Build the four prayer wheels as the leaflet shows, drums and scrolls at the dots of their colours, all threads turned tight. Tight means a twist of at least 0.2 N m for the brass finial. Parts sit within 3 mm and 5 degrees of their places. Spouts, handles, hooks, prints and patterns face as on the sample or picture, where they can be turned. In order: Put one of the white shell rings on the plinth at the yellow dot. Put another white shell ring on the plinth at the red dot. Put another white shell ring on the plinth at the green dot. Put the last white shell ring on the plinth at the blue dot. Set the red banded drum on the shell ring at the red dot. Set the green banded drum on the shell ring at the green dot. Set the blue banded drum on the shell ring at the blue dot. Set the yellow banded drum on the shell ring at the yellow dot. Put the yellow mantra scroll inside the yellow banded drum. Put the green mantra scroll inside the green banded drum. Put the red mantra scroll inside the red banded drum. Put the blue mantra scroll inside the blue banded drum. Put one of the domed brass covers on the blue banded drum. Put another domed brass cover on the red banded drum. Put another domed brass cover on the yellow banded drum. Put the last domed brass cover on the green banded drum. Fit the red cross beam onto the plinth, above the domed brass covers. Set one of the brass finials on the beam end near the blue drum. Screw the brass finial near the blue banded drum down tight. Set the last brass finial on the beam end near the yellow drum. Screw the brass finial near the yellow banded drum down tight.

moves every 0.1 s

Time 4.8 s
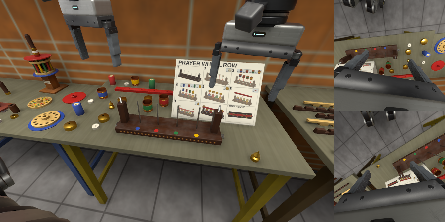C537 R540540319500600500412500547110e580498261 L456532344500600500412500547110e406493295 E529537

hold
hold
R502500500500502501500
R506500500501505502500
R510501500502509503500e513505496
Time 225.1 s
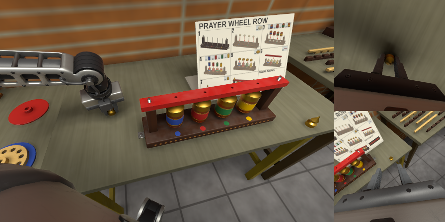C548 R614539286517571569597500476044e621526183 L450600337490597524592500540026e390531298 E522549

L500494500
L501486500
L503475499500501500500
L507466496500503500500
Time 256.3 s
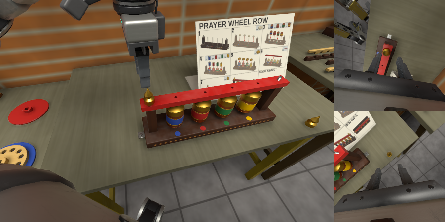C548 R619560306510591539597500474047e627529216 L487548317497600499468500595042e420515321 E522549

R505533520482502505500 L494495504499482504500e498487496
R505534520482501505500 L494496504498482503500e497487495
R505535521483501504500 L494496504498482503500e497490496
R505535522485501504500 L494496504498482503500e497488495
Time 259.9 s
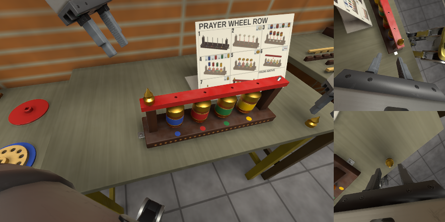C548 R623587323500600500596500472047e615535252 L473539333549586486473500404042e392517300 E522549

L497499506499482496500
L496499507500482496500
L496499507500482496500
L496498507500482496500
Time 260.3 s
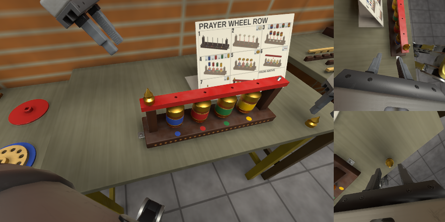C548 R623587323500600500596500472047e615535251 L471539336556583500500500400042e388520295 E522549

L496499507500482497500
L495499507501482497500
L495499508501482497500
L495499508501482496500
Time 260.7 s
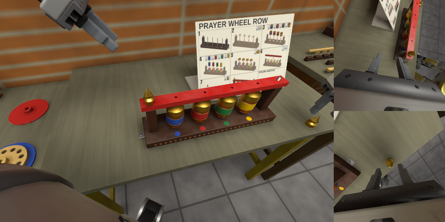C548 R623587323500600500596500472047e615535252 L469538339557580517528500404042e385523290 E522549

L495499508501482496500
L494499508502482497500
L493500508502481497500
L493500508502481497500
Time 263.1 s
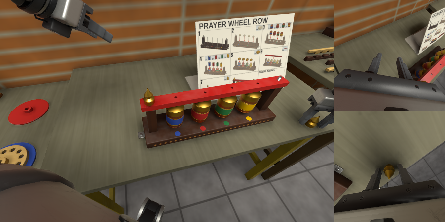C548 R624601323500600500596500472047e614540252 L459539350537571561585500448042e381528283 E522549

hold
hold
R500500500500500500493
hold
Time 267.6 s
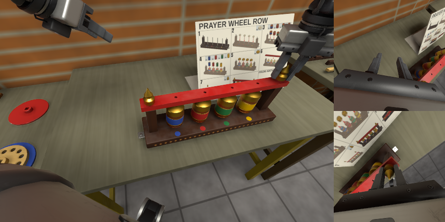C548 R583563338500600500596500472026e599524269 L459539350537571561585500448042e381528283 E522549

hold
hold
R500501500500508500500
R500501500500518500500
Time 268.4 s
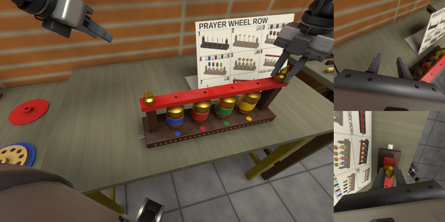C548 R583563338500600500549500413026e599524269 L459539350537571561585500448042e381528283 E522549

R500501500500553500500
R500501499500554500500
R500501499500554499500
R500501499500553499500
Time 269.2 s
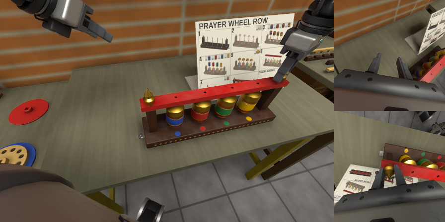C548 R583563338500600500418499442029e599526270 L459539350537571561585500448042e381528283 E522549

R500501499500504500500
R500502500500486500500
R500501500500468500500
R500500500500455500500
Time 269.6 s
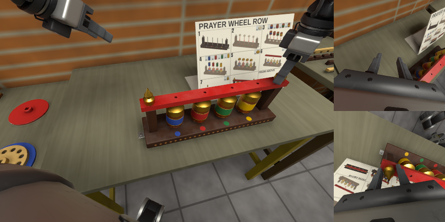C548 R583564338500600500439499421037e599527270 L459539350537571561585500448042e381528283 E522549

R500499500500449500500
R500500501500448500500
R500500501500448500500
R500500500500448500500
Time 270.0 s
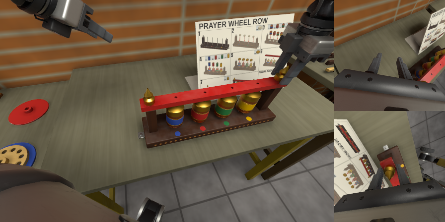C548 R583564338500600499513499401037e599526270 L459539350537571561585500448042e381528283 E522549

R500500500500448500500
R500500500500448500500
R500499500500448500500
R500500500500448500500
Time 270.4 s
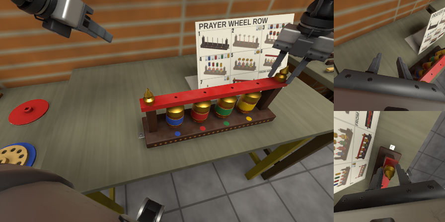C548 R583564338500600500580499439037e599525270 L459539350537571561585500448042e381528283 E522549

R500500500500448501500
R500500500500448501500
R500500500500448500500
R500500500500448500500
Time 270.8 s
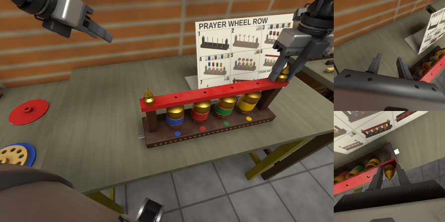C548 R583564338500600499599500514037e599525269 L459539350537571561585500448042e381528283 E522549

R500500500500448500500
R500500500500448500500
R500500500500448501500
R500500500500448501500
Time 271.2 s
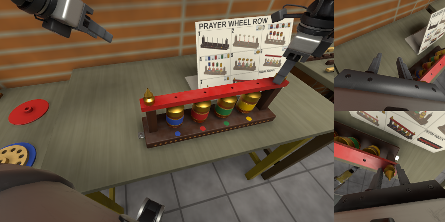C548 R583564338500600500560501580037e599524269 L459539350537571561585500448042e381528283 E522549

R501500500500448500500
R500500500500448500500
R500500500500448500500
R500500500500448500500
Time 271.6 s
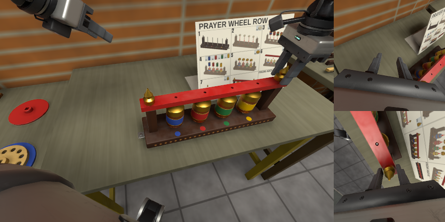C548 R583564338500600500485500599037e599524269 L459539350537571561585500448042e381528283 E522549

R500500500500448500500
R500500500500448500500
R500500500500448500500
R500500500500451500500
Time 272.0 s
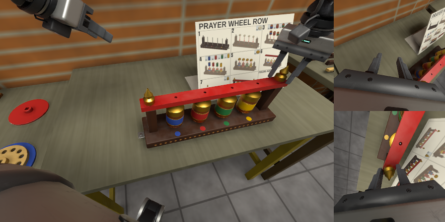C548 R583564338500600500420500560037e599523269 L459539350537571561585500448042e381528283 E522549

R500500500500462500500
R500500500500477500492
R501500500500496500500
R501500500500514500494
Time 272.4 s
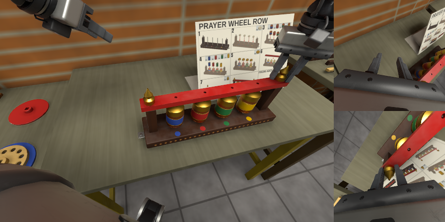C548 R583564338500600500408500540028e600523269 L459539350537571561585500448042e381528283 E522549

R500500500500532500500
R500500500500545500500
R500500500500551500500
R500500500500552500495
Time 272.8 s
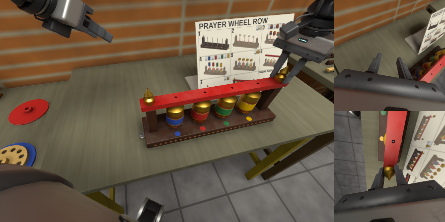C548 R583564338500600500453500588028e599523269 L459539350537571561585500448042e381528283 E522549

R500500500500552500500
R500500500500552500500
R500500500500552500500
R500500500500552500500
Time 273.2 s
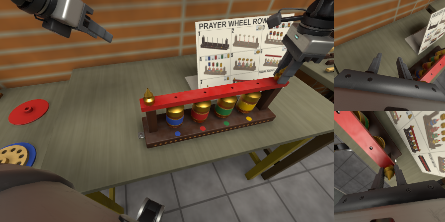C548 R583564338500600500530500596028e599524269 L459539350537571561585500448042e381528283 E522549

R500500500500552500500
R500500500500552500500
R500500500500552500500
R500500500500552500500
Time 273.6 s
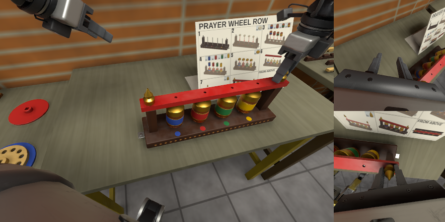C548 R583564338500600500589500546028e599524269 L459539350537571561585500448042e381528283 E522549

R500500500500552500500
R500500500500552500500
R500499500500552500500
R500499500500552500500
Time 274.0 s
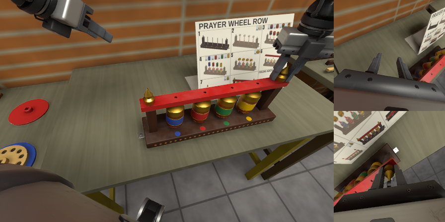C548 R583564338500600500595500470028e599524269 L459539350537571561585500448042e381528283 E522549

R500499500500552500500
R500499500500552500500
R500499500500552500500
R500499500500552500500
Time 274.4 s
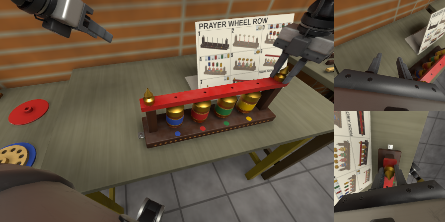C548 R583564338500600500546500411028e599525269 L459539350537571561585500448042e381528283 E522549

R500499500500552500500e499503502
R500499500500552500500
R500499500500552500500
R500499500499553500500
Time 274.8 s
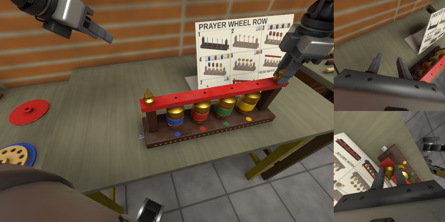C548 R583565338500600500469500405028e599526269 L459539350537571561585500448042e381528283 E522549

R500499500499553500500
R500499500500550500500
R500499500500538500500
R500499500500524500500
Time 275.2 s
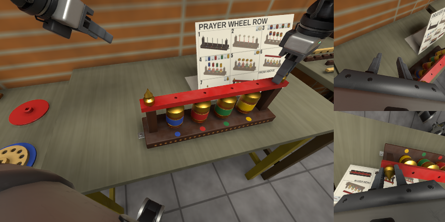C548 R583565338500600500418500443028e599527269 L459539350537571561585500448042e381528283 E522549

R500499500500511500500
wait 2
R500499500500500500500
hold
R500499500500496500510
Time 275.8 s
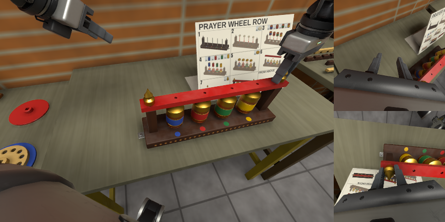C548 R583565338500600500415500448028e599527269 L459539350537571561585500448042e381528283 E522549

R500499500500489500500
R500500500500476500500
R500501500500460500500
R500500500500451500500
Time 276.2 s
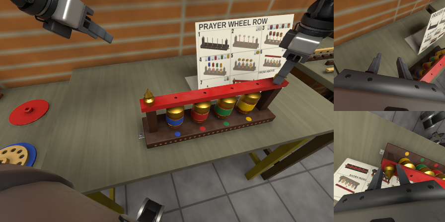C548 R583565338500600500439500421038e599527269 L459539350537571561585500448042e381528283 E522549

R500500500500449500500
R500500500500448500500
R500500500500448500500
R500500500500448500500
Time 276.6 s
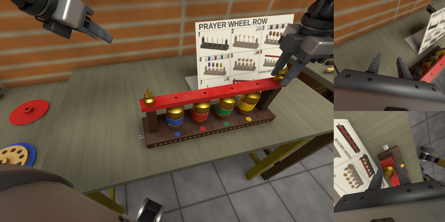C548 R583565338500600500513500401038e599526269 L459539350537571561585500448042e381528283 E522549

R500500500500448500500
R500500500500448500500
R500500500500448500500
R500500500500448500500
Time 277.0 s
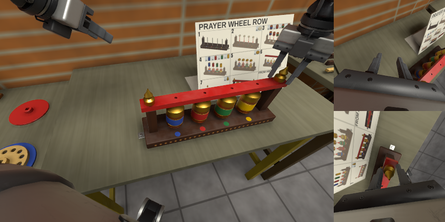C548 R583565338500600500579500439038e599525269 L459539350537571561585500448042e381528283 E522549

R499500500500448500500
R499500500500448500500
R500500500500448500500
R501500500500448500500
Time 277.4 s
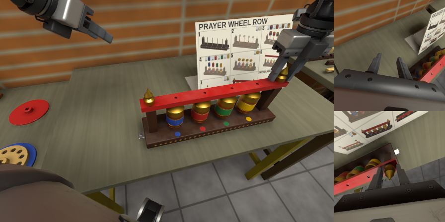C548 R583565338500600500599500514038e599524269 L459539350537571561585500448042e381528283 E522549

R501500500500448500500
R500500500500448500500
R500500500500448501500
R500500500500448501500
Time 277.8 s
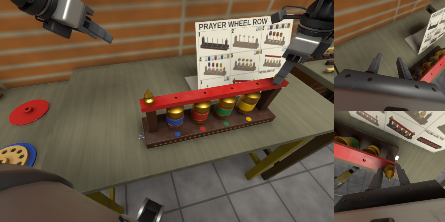C548 R583565338500600500560500580038e599524269 L459539350537571561585500448042e381528283 E522549

R500500500500448500500
R500499500500448500500
R500499500500448500500
R500500500500448500500
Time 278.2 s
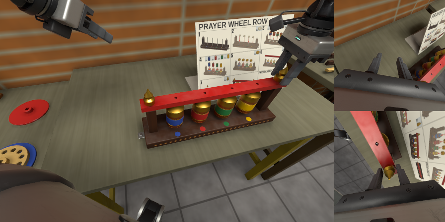C548 R583564338500600500486500599038e599524269 L459539350537571561585500448042e381528283 E522549

R500501500500448500500
R500500500500448500500
R500500500500448500500
R500500500500455500500
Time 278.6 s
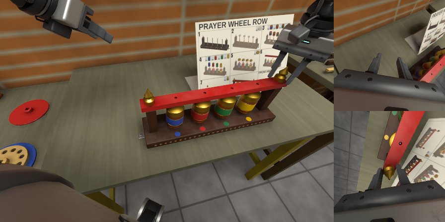C548 R583564338500600500420500560038e599523269 L459539350537571561585500448042e381528283 E522549

R500500500500469500500
R500500500500487500492
R500500500500505500500
R500500500500523500500
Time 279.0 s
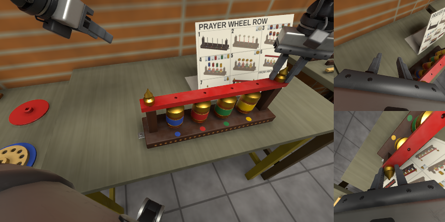C548 R583564338500600500408500540030e600523269 L459539350537571561585500448042e381528283 E522549

R500500500500539500494
R500500500500549500500
R500500500500552500500
R500500500500552500500
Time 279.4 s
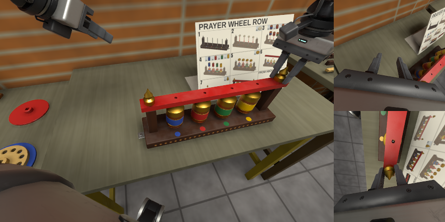C548 R583564338500600500453500588028e599523269 L459539350537571561585500448042e381528283 E522549

R500500500500552500495
R500500500500552500500
R500500500500552500500
R500500500500552500500
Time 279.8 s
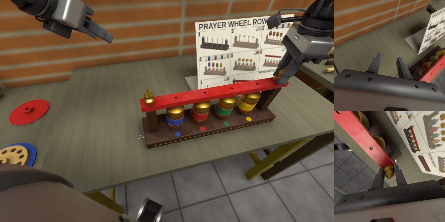C548 R583565338500600500530500596028e599524269 L459539350537571561585500448042e381528283 E522549

R500500500500552500500
R500500500500552500500
R500500500500552500500
R500500500500552500500e499505501
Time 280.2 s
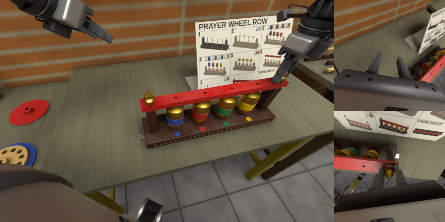C548 R583565338500600500589500546028e599524269 L459539350537571561585500448042e381528283 E522549

R500500500500552500500
R500500500500552500500 L500500500
R500500500500552500500
R500500500500552500500
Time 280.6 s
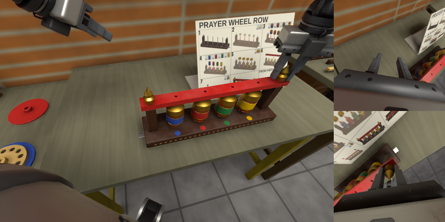C548 R585562340500600500596500471028e602523271 L461537351536571561586500449042e384526284 E522549

R500500500500552500500
R500500500500552500500
R500500500500552500500
R500500500500552500500
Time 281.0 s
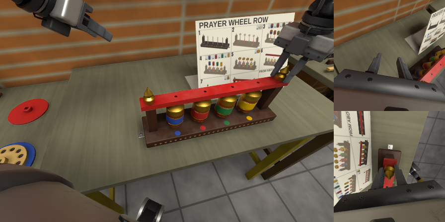C548 R585562340500600500547500412028e602523271 L461537351536571561586500449042e384526284 E522549

R500500500500552500500
R500500500500552500500
R500499500500552500500
R500499500500552500500
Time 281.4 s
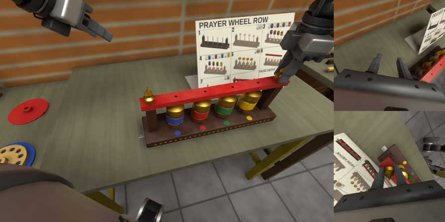C548 R585562340500600500470500405028e602524271 L461537351536571561586500449042e384526284 E522549

R500499500500552500500
R500499500500545500500
R500499500500531500500
R500499500500518500500
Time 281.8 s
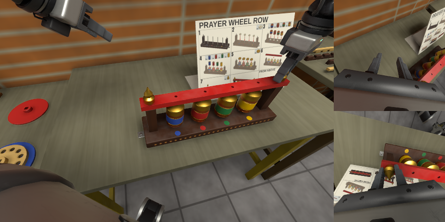C548 R585562340500600500419500442028e602524271 L461537351536571561586500449042e384526284 E522549

hold
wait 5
R500498500
hold
hold
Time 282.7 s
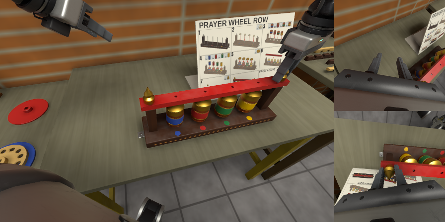C548 R585562340500600500415500447028e602524271 L461537351536571561586500449042e384526284 E522549

R500498500500492500510
R500498500500482500509
R500498500500468500500
R500501500499455500500
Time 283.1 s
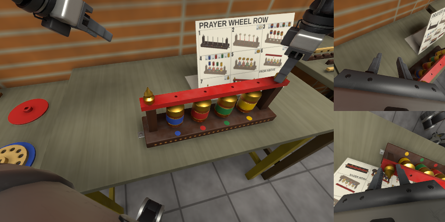C548 R585561340500600500440500420037e602524271 L461537351536571561586500449042e384526284 E522549

R500501500499449500500
R500501499500448500500
R500501500500448500500
R500500500500448500500
